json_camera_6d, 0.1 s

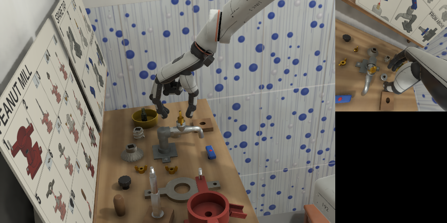R 26 0 1178, 8 88 48, -97 -5 25, 53, tips 22 27 177, 33 101 178, 9 102 178, -14 57 94, -30 56 85. Base. Camera 668, -9 -87 -49
{"arm": {"position": [0.026, 0.000, 1.178], "rotation": [-0.238, 0.480, -0.844, -0.968, -0.049, 0.245], "gripper": 0.053, "thumb": [0.022, 0.027, 0.177], "index": [0.033, 0.101, 0.178], "middle": [0.009, 0.102, 0.178], "ring": [-0.014, 0.057, 0.094], "little": [-0.030, 0.056, 0.085]}, "base": [0.000, 0.000, 0.000]}

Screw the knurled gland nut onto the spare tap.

{"arm": {"position": [0.026, 0.004, 1.193], "rotation": [-0.274, 0.488, -0.829, -0.958, -0.065, 0.279], "gripper": 0.045, "thumb": [0.022, 0.031, 0.176], "index": [0.033, 0.099, 0.178], "middle": [0.009, 0.099, 0.177], "ring": [-0.014, 0.057, 0.094], "little": [-0.030, 0.056, 0.084]}, "base": [0.000, 0.000, 0.000]}
